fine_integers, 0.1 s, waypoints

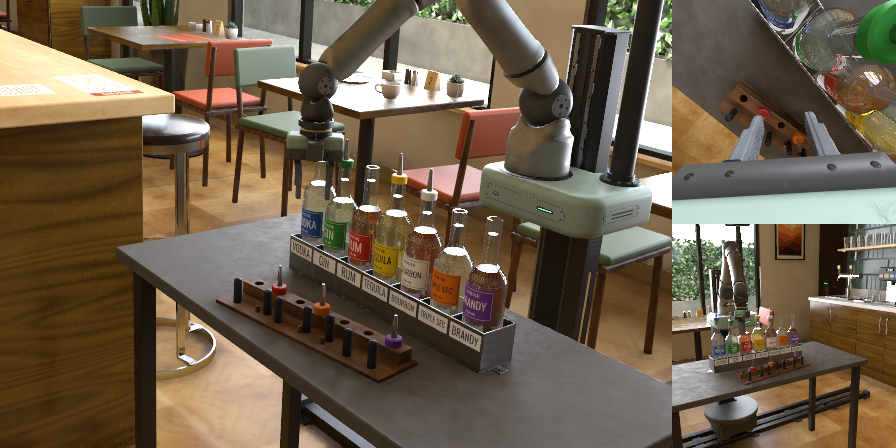R 581 -125 227, -1 0 -100, -80 61 1, 47. Base. Camera 1641 1233 749, -60 -73 -32, -78 62 6
58086,-12514,22700,13915,-28092,-129,4741,0,0,0

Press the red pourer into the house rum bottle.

64304,-11262,14764,13960,-28157,-40,4741,2,-54,-1
